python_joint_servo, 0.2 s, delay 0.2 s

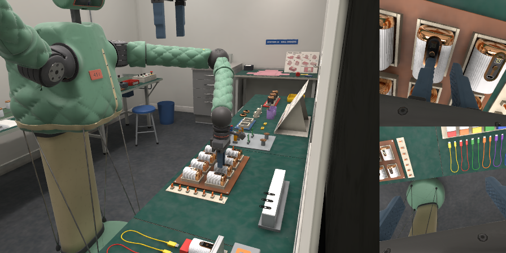R joints -19 131 31 105 129 -85 32, 675 -402 615, 0 0 -100, 0 -100 0, 110. L joints 86 27 -109 103 -99 70 -106, 704 1 71, 0 0 -100, -8 -100 0, 22. Torso joints 739. Camera 958 -1064 624, -33 89 -33, 94 34 -3
right.servo_j([-0.331, 2.295, 0.534, 1.836, 2.246, -1.478, 0.551])
right.gripper.move(0.110)
left.servo_j([1.498, 0.466, -1.911, 1.799, -1.734, 1.225, -1.848])
left.gripper.move(0.022)
torso.move(0.739)

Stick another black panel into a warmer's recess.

right.servo_j([-0.335, 2.298, 0.535, 1.832, 2.247, -1.478, 0.549])
left.servo_j([1.486, 0.466, -1.913, 1.790, -1.742, 1.212, -1.852])
